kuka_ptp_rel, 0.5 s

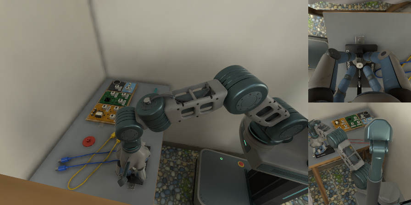R joints -50 23 49 65 -1 66 65, 607 357 42, 0 0 -100, 80 -60 -1, 34, tips 0 -26 157, 26 0 158, 0 26 157, -26 0 157. Torso joints 529. Base. Camera 482 568 596, 20 -72 -67, -95 -30 3

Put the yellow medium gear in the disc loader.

PTP_REL {A1 -9.03, A2 11.39, A3 1.60, A4 -7.19, A5 0.73, A6 5.34, A7 -3.09}
